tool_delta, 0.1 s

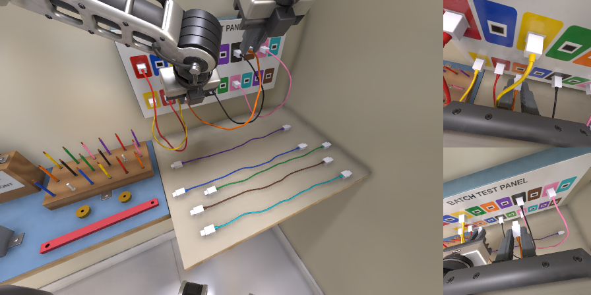R 60 109 408, -22 79 58, 93 0 36, 15. L -91 227 401, -28 75 60, 91 1 42, 15. Base. Head 9 46. Camera 397, 0 71 70, 100 0 0

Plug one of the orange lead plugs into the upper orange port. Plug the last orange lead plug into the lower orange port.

R500500500500500500485 L503500503499500500485 B500500500 E499499
